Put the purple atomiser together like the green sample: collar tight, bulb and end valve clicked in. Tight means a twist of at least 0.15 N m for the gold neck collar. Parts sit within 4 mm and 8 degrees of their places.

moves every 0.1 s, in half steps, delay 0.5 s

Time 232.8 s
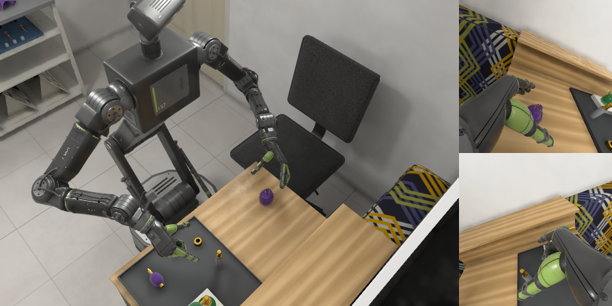C552 R481780381577559524530500405072t515488623i515605624m506544574r490540566l478539560e367772419 L546805457458548423413500548096t515512623i521394624m504394625r487393622l472396602e526795580

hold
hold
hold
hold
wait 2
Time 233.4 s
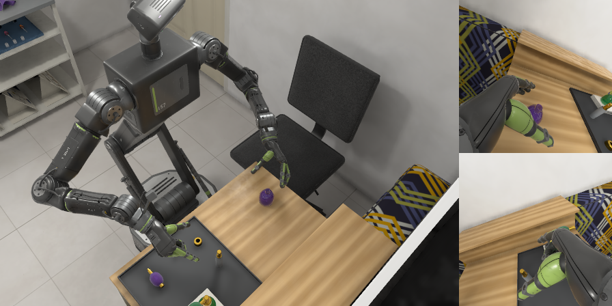C552 R481780381577559524530500405072t515488623i515605624m506544574r490540566l479539560e367772419 L546805457458548423413500548096t515512623i521394624m504394625r487393622l472396602e526795580

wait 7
R507520505t500506502i500488502 L491518489t500494501i500506501m500507500r500507500l500505503
R515546509t500512502i500483502 L484536475t500497501i500504501m500501500r500506500l500504502
R521566508498500500500t500511501i500485501 L484538473t500483504i500509503m500507501r500508500l500506503
R521574508t500511500i500489500 L486530479t500494500i500505500m500505500r500505500l500504502
R517562511t500509499i500489500 L493516489t500497500m500504500r500504500
R513542509t500510500i500489500 L498504498t500503498m500504499
R507518505t500511500i500489500 Lt500497500i500501500m500502500
Rt500511500i500495500 Lt500481501i500509501m500506500
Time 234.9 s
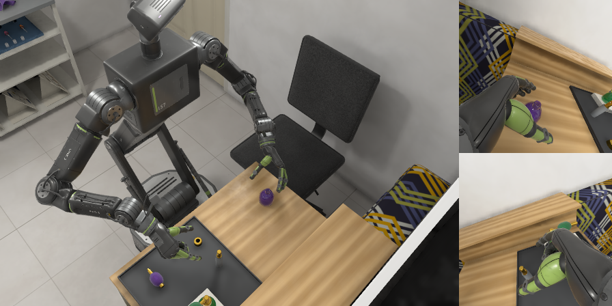C552 R483788382577560524530500405053t515498625i515590626m506544574r490540566l478539560e370777422 L543811453457548423413500549093t515506625i521400626m504397626r488400622l472402606e523799576

Rt500510500i500496500 L498498502t500495500i500504500m500502500
R500498502t500501499i500495499 Lt500506499i500498499m500499500
Rt501511498i502484496m500500498r500500498l500500498 Li500494499m500498500
R502498502t500509500i500495500m501500500r500500499l501500500 L503498506t500500499i500503500m500505500r500505500l500504502
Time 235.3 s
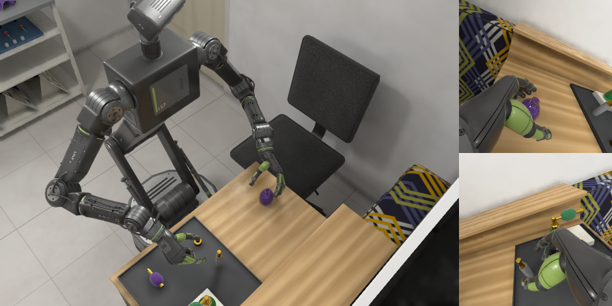C552 R486799383577560524530500405035t515510625i515577626m506544574r490540566l478539560e373783425 L543813451458548423413500548082t515501625i521405625m504404625r488404622l472404607e522800574

R516504501i499499501m500500501r500500501 L518498520t500497500m500505500
R532514503500498500500t499501501i498503502r500500501l500500501 L533500533t500496500m500505500r500505500l500504502
R549524506t500501500i500498500 L539510533498500500500t500496500m500501500r500504500
R555526509t501510497i502488497m500500498r500500498l500500498 L534518521t500487500i500506500m500503500
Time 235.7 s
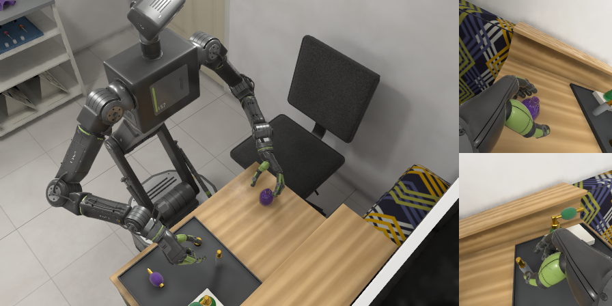C552 R486799383577560524530500404022t515519624i516568624m506544574r490540566l478539560e373783425 L543813451458548423412500548079t515500625i521406625m504405625r488404622l472404607e522800574

R545524510t500501500i500499500m500501500r499500500l501500500 L510524495t500497500i500502500m500502500
R529520509m500500501r500500501 L485526469t500503500i500499500m500501500
R512510505m500500501r500500501l500500501 L474524460l500499500
L479516468
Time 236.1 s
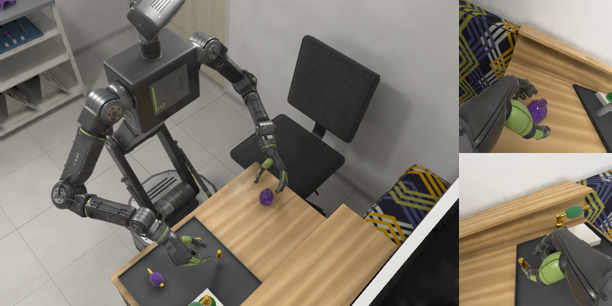C552 R493802383576560524531500405014t515526624i515567625m506543574r490540566l479539560e379787425 L548814456458548423413500548070t515496625i521411626m504410625r488410622l472409609e526796579

Ri500501500 L486508483
R498498502
hold
hold
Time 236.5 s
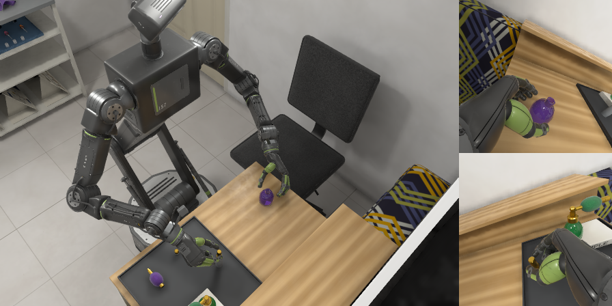C552 R500807385577560524530500405012t515528624i515565625m506544575r490540566l479539560e387792426 L548820452457547423413500549067t515494625i521412626m504412625r488411622l472410609e525798574

Rt500505500i500495500 Lt500495500i500505500m500506500r500506500l500505501
R498498502 Lt500489500i500511500m500512500r500512500l500513501
Rt500505500i500495500 Lt500489500i500511500m500512500r500511500
Rt500505500i501495500 Lt500501500i500499500m500501500r500505500l500504499
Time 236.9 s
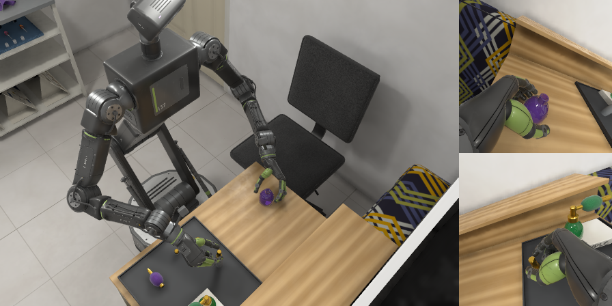C552 R500807385577560524530500405012t515527624i515566625m506544574r490540566l479539560e387792426 L546821449458548423412500548068t515495625i521412626m504412625r488411622l472409609e523800572

Rt500504500i501495500 Lt500497499i500500499m500501499r500503500l500501499
Rt500501500i500498500 Lt500491499i500502499m500502499r500501500
Rt500505498i500494498m500500499r500500499l500500499 Lt501486498i500507499m500504499r500502500l500502500
Rt501510496i501490496m500500497r500500497l501500497 Lt500488499
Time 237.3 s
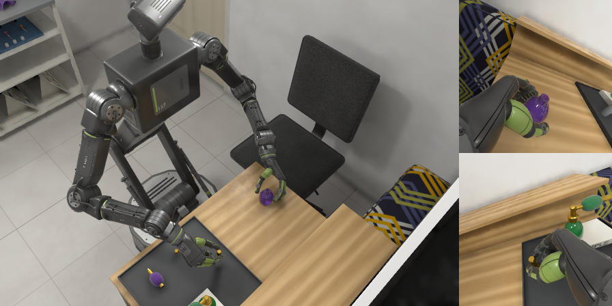C552 R500807385577560524530500405006t515532624i516561626m506544574r490540566l479539560e387792427 L546821449458548423412500548052t515487625i521421626m504420626r488421622l472421610e523800572

Rt501513495i502487495 Lt500487499i500506500m500507500l500503500
Rm500500497r500500497l501501497 Lm500507499r500503499l500503500
R500494502t501513496m500500497r500500497l501500497
R500474502m500500497r500500497l501500498
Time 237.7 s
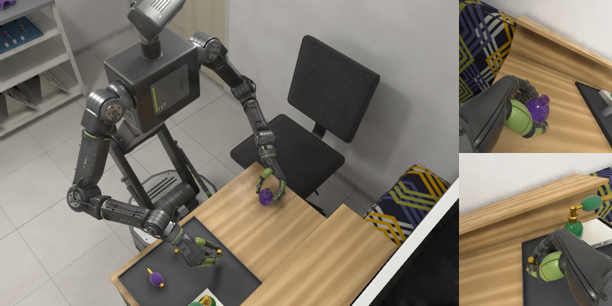C552 R500807385577560524530500405004t515533625i516559626m506544574r490540566l479539560e387792427 L546821449458548423412500548050t516486624i521422625m504420625r488422622l472422609e523800572

R498450502m500500497r500500497l500500498 L498498502
R498428502 L486494503
R500414502m500500497r500501497l500500498 L472492506
R500408502 L463492507
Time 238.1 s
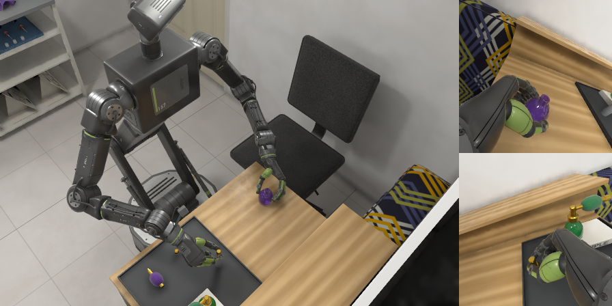C552 R500807385577560524530500405002t515534624i516558625m506544570r490540562l479539556e387792427 L546821449458548423412500548049t516486625i521423625m504421625r487423621l472425609e523800572

R501410506t502513497m500500497l500501498 L459494508
R510428527 L463498507
R525450552t502513496m500500497r499501499 L470504507
R537478577 L484502505
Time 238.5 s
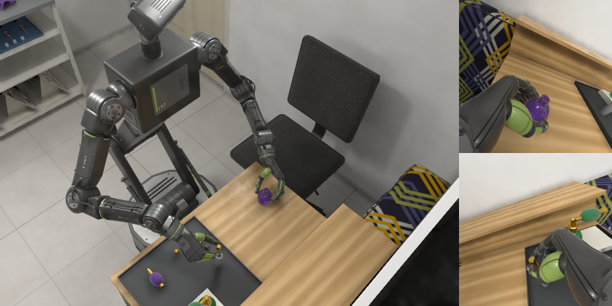C552 R500793385577560524530500405002t515534624i516558625m506544567r490540559l479539554e388788422 L543821450458548423412500548049t516486625i521423625m504421625r487423621l472425609e521801573

R544496590m500501498r500501499l500501499e548526516
R547504596 L500498502
R545504594500498500500 Lt499486498
R545504594r499502499
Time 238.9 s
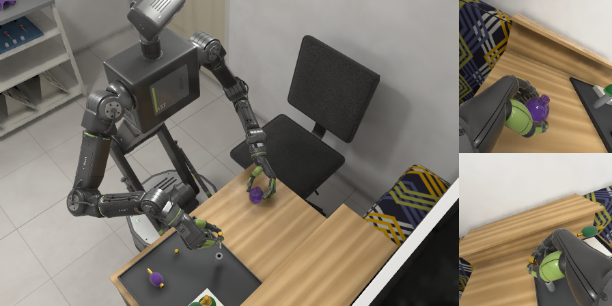C552 R503778390576560524530500405002t515534624i516558625m507544564r490541557l479540552e393786418 L536821451458548423412500548049t516486625i521424625m504421625r487423621l472425609e514804574

R545504594
R545506594
R545504594e564520539
R545504594500498500500e564516540
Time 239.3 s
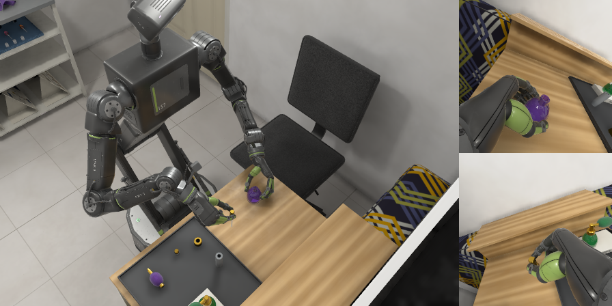C552 R512778410576560525531500405003t516534624i516558625m507545562r490542556l478541551e404793423 L535821451458548423412500548049t516486625i521424625m504421625r487423621l472425609e513804574

R542506593e562514541
R540508589e556498519
R535510579e546482496
R522524548e520488494 L498498500
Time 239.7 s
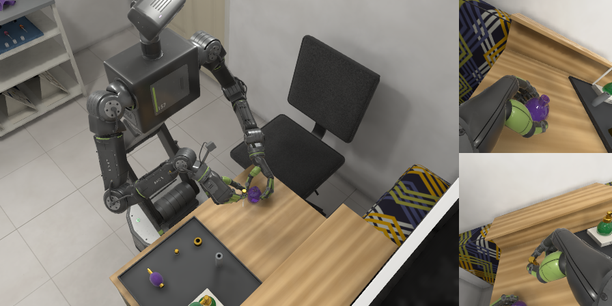C552 R522780431576560525531500405003t516534624i516558625m507545562r489543556l478541551e419798432 L535821451458548423412500548049t515486625i521424625m504421625r487423621l472425609e513804574

R506534520e494504503
R496524504e488506503
hold
hold
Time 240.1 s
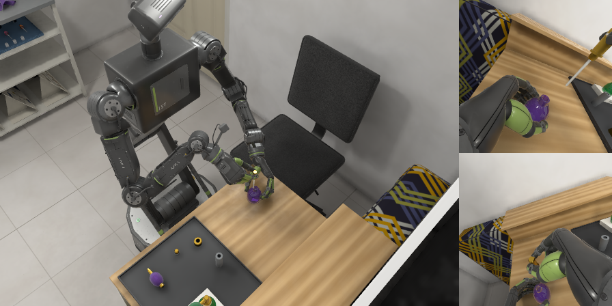C552 R532782450576560526532500405003t516534624i516558625m507545562r489543556l478541551e431798436 L535821452458548423412500548049t515486625i521424625m504421625r487423621l472425609e513804574

hold
hold
hold
hold
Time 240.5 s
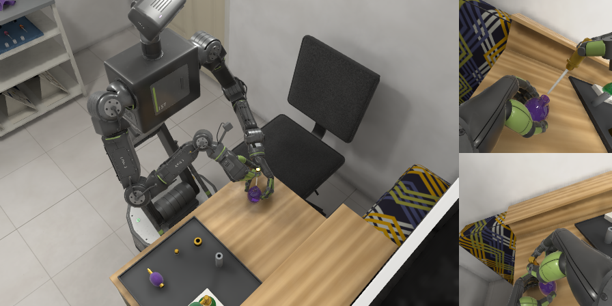C552 R533786452576560526532501405003t516534624i516558625m507545562r489543556l478541551e430799437 L535821451458548423412500548049t515486625i521424625m504421625r487423621l472425609e513804574

hold
R498508496498500500500
R498518496496500502500
R496522498
R496520500
hold
R498502500
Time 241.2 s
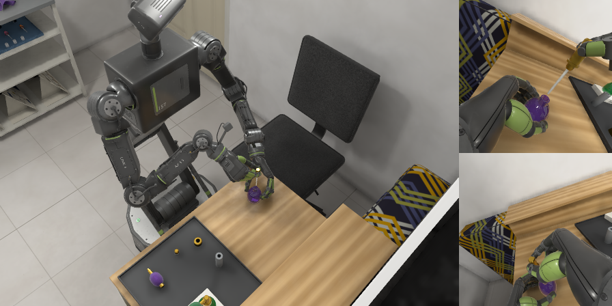C552 R533787452576560526532500405003t516534624i516558625m507545562r489543556l478541551e429799436 L535821452458548423412500548049t515486625i521424625m504421625r487423621l472425609e513804574

hold
hold
R498520500
R498542500
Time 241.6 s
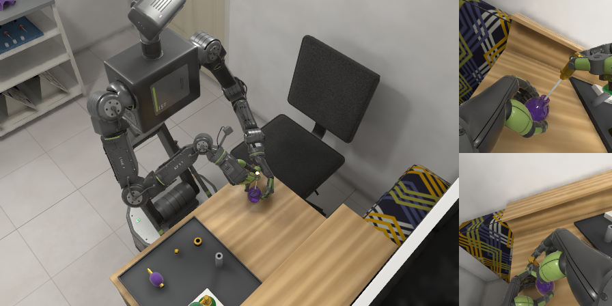C552 R533792452575561525532500405003t516534624i516558625m507545562r489543556l478541551e427800437 L535821452458548423412500548049t515486625i521424625m504421625r487423621l472425609e513804574

R496554500e474508504
R496552500500500500500 Li499505499r501502500
R498544500
R498530500
R496514500
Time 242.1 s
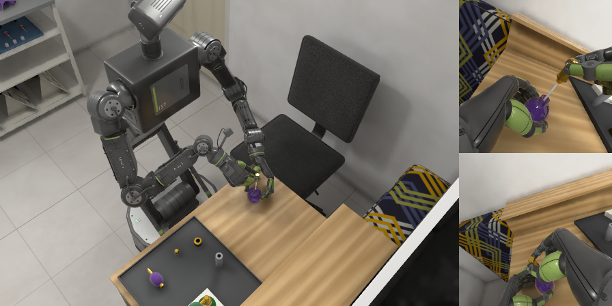C552 R533796452575561525532500405003t516534624i516558625m507545562r489543556l478541551e425801438 L535821452458548423412500548049t515486625i521424625m504421625r487423621l472425609e513804574

hold
hold
hold
Rt500506498i501494498
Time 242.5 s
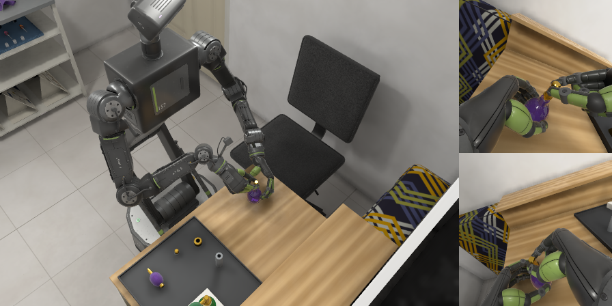C552 R533806452575561525532500405003t516534624i516558625m507545562r489543556l478541551e421803440 L535821451458548423412500548049t515486625i521424625m504421625r488422621l472425609e513804574

Rt499500500i500499500
Rt500498500i500502500
Rt500496500i499504500
Rt500490500i499511500m500500502r500499502l500499501
Rt499486500i499515500m500497504r501496504l501497503
Rt500490500i500511500m500500506r500499505l501498505
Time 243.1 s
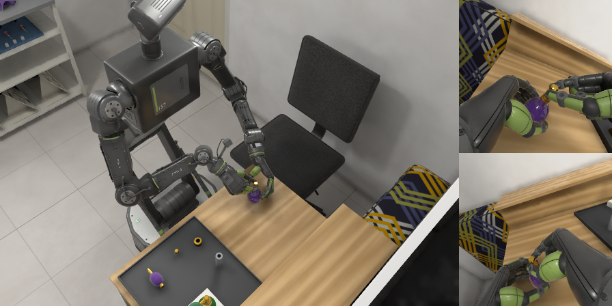C552 R533807452575561525532500405003t516533624i516559625m507545562r489543556l478541551e420803440 L535821451458548423412500548049t515486625i521424625m504421625r488422621l472425609e513804574

Rm500498508r500499503
Rt500499500m500500506r500501504
Rm500500505r500501503l500501503
R492486499r500501503l500500504
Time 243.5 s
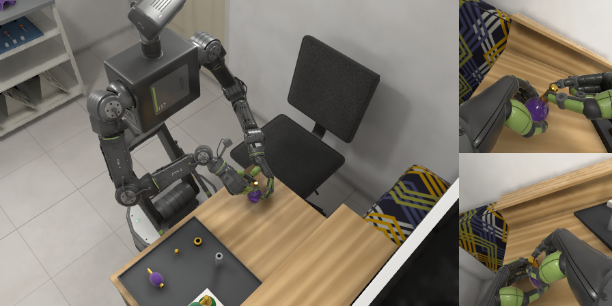C552 R533807452575561525532500405014t516526624i515566626m507545563r490542557l478541551e420803440 L535821451458548423412500548049t515486625i521424625m504421625r488422621l472425609e513804574

R480466496r500500502l500500502
R473454492l500500501
R473456492r500499501l501500501e496490480
R481468494
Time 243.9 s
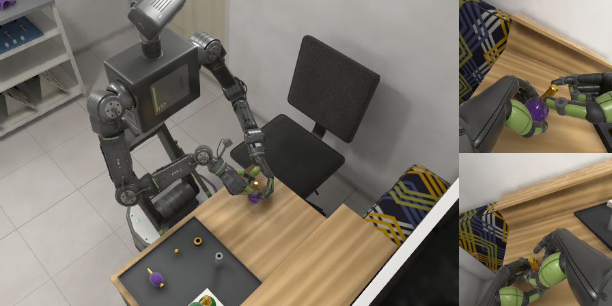C552 R533807452575561525532500405025t515519624i515574625m507543572r490541562l479539556e420803440 L535821451458548423412500548049t515486625i521424625m504421625r488422621l472425609e513804574

Rm500500501r500499501
R496494500
hold
hold
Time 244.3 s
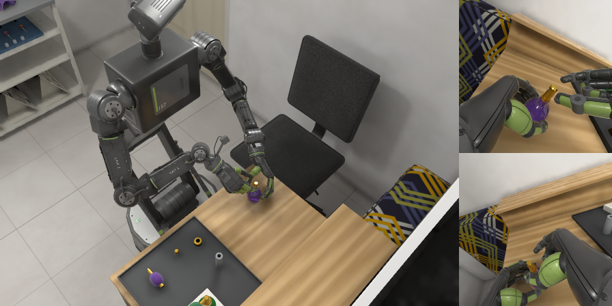C552 R529800451575561525532500405025t515519624i515575625m507544574r490541565l478539559e419802437 L535821451458548423412500548049t515486624i521424625m504421625r488422621l472425609e513804574

Ri500501500
Rt499493501i501509501m499501511
Rt499482501i504517501m498513533
Rt500475499i505525499m499544547
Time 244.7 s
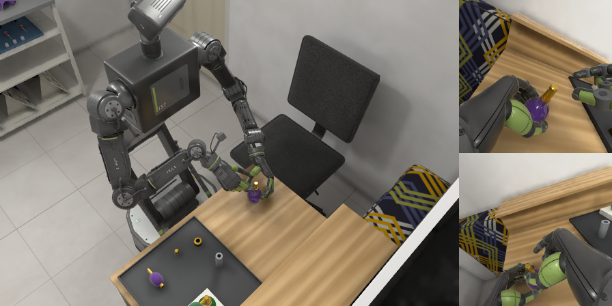C552 R527797450575561525532500405025t515519624i515575625m507544574r490540566l479539560e419801436 L535821451458548423412500548049t515486625i521424625m504421625r488422621l472425609e513804574

Rt501476497i506521498m501557537
Ri505513498m502548516
Rt500493499i503505499m501524502
Rm500509500
Rm500503500
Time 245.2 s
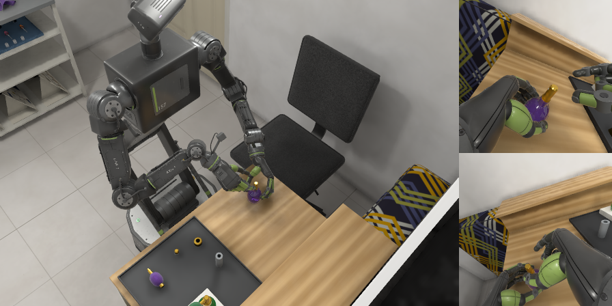C552 R527797450575561525532500405046t514507626i517588627m505549599r490540566l479539560e419801436 L535821451458548423412500548049t515486624i521424625m504421625r488422621l472425609e513804574

hold
R485498493498498500500t500511501i501486501m500488499 Lt501479496i500509498m501508498r500502500
R462496481494492503500t500516501 Lt502472494i499513498m501510498r500503500
R444498461487478507500t500515501i500488500m500489500 Lt502471494
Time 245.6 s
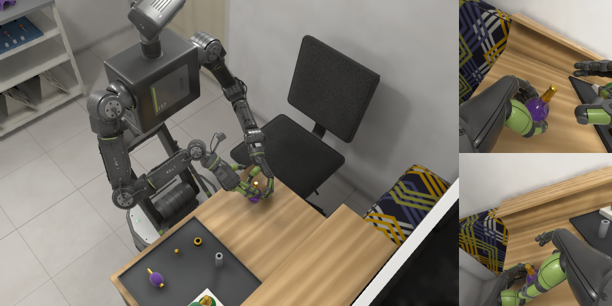C552 R527797450575561525532500405096t515487623i523605624m506604626r490540566l479539560e419801436 L535821451458548423412500548049t515486624i521424625m504421625r488422621l472425609e513804574

R437502441475456514500t500512500i500490499m500488500e409424400 Li499514498m500512498r500504500l500501500
R433504428466444519500t500514500i500489500m500488500e401388384 Lt501473494i500513498
R433504424464440519500t500513500i500488500m500488500 Lt501475495i500512498m501511498
R433502428464438519500t500504500i500495500m500489500 Lt500477495i500511498
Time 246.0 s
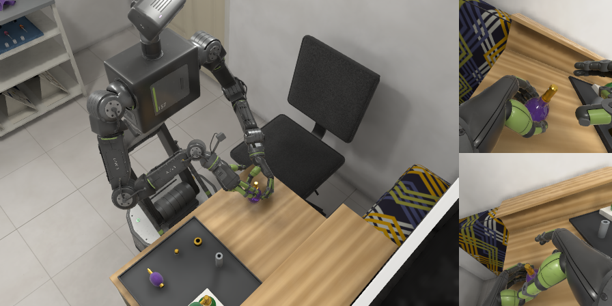C552 R525797449574562525533499406089t515494624i524597626m506599625r490540566l479539560e415800433 L535821452458548423412500548048t515486624i521424625m504421625r488422622l472425609e513804574

R433502430464438519500t500502500i500495500m500495500 Lt500479496i499510498m501510498
R436502433466442519500t500502500m500496500e448378458 Lt500480496i499509498m500509498
R440502435469446517500 Lt500480497i499508499
R442500439469448517500t500507499i500496499m500495499l500500499 Lt500481497
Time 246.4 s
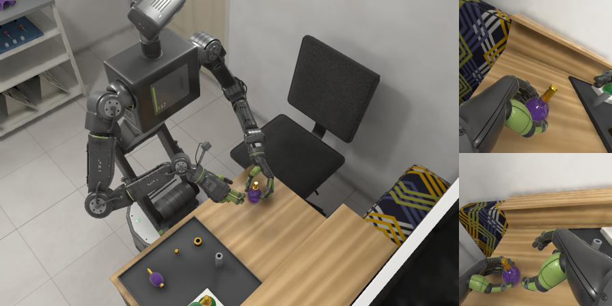C552 R511799436557575533563486423056t515512624i524582625m506584625r490540566l479539560e395780412 L535821451458548423412500548048t516485625i521424625m504421626r487423622l472426609e513804574

R445502443469448517500t500501500i500499500m500499500 Lt500480497
R445504445469448517500l500499500
R450522454469446515500l500500501
R459542464469446517500i500501500m500501500
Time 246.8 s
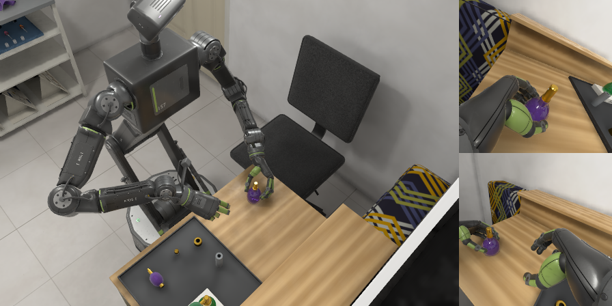C552 R496801421531590530591481463045t515517625i524576625m506576625r490540566l479539560e383755403 L535821451458548423412500548048t515486624i521424625m504421626r487423622l472426609e513804574

R476550480473456514500
R491548495483472510500
R500530504490486505500
R500510504l500500499
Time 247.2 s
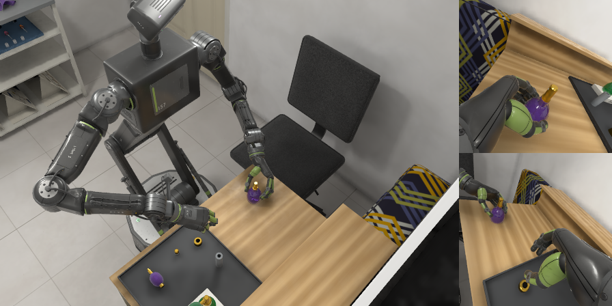C552 R484803408511598515599489503041t515519624i524575625m506575625r490540566l479539559e380748402 L535821451458548423412500548048t515486624i521424625m504421626r487423622l472426609e513804574

hold
hold
hold
hold
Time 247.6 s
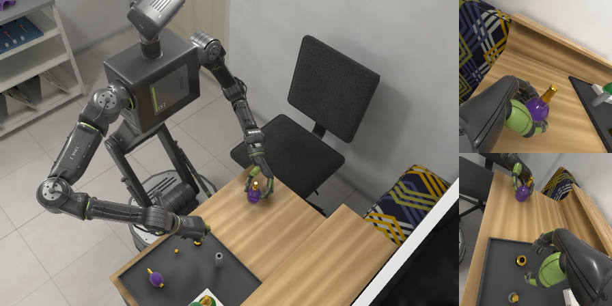C552 R479814403500600501595500532042t515518624i524575625m506575625r490540566l479539560e384751402 L535821451458548423412500548048t515486624i521424625m504421626r487423622l472426609e513804574

hold
R502498504
hold
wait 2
R505512506t500503500i500499500m500499500
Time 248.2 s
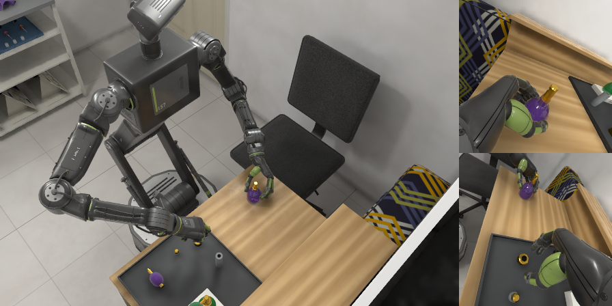C552 R479814403500600500595501532042t515518624i524575625m506575625r490540566l478539559e384751402 L535821451458548423412500548048t515486624i521424625m504421626r487423622l472426609e513804574

R511528509t501514498i499494500m500494499r500500499l501500499
R513540511t500506499i500497500m500497500r499500500l501500500
R511544509t501516496i499491498m500492498r500500498l500500498
R505540508500498498500t499494501i500501500m500501501r500500501l500500501
